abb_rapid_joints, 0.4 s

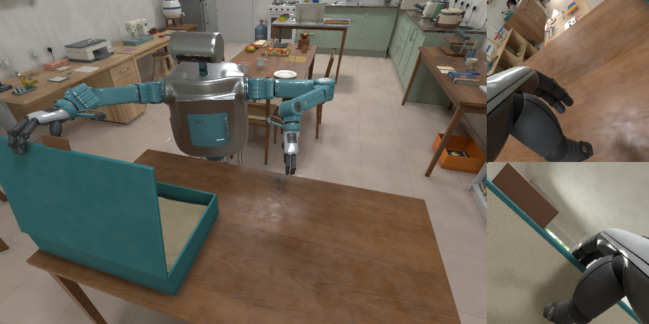R joints 118 55 -84 91 29 -63 64, 708 -392 1210, 68 -25 -69, 65 -24 72, 54, tips 15 12 124, 21 82 126, 4 81 125. L joints 116 81 -99 128 67 -68 52, 482 332 951, 0 -1 -100, -100 0 0, 57, tips 15 -11 124, 21 -83 125, 4 -83 125. Torso joints 220. Base. Camera 1298 148 1592, -80 1 -60, 3 100 -2
T_ROB_R: MoveAbsJ [117.9,55.2,-83.6,91.1,28.8,-63.0,64.1], vmax, fine, tool0;
T_ROB_R: g_MoveTo 54.2;
T_ROB_R: Set_thumb [14.6,12.2,124.2];
T_ROB_R: Set_index [21.0,81.7,126.1];
T_ROB_R: Set_middle [4.1,81.1,125.2];
T_ROB_L: MoveAbsJ [116.1,80.8,-99.1,128.2,66.8,-67.7,52.2], vmax, fine, tool0;
T_ROB_L: g_MoveTo 56.6;
T_ROB_L: Set_thumb [14.8,-11.1,124.2];
T_ROB_L: Set_index [21.2,-82.7,125.2];
T_ROB_L: Set_middle [3.8,-82.9,125.2];
Set_torso [219.7];
Set_base [0.0,0.0,0.0];

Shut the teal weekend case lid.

T_ROB_R: MoveAbsJ [118.7,59.5,-84.6,101.8,28.3,-68.6,67.7], vmax, fine, tool0;
T_ROB_R: g_MoveTo 53.4;
T_ROB_R: Set_thumb [14.8,12.8,124.2];
T_ROB_R: Set_index [21.0,79.4,125.1];
T_ROB_R: Set_middle [4.1,80.6,125.2];
T_ROB_L: MoveAbsJ [116.0,80.8,-99.2,128.2,66.6,-67.6,52.3], vmax, fine, tool0;
T_ROB_L: g_MoveTo 57.1;
T_ROB_L: Set_thumb [14.9,-11.2,124.1];
T_ROB_L: Set_index [21.1,-82.1,125.2];
T_ROB_L: Set_middle [3.8,-83.1,125.2];
Set_torso [220.6];
Set_base [-0.1,-0.1,0.0];
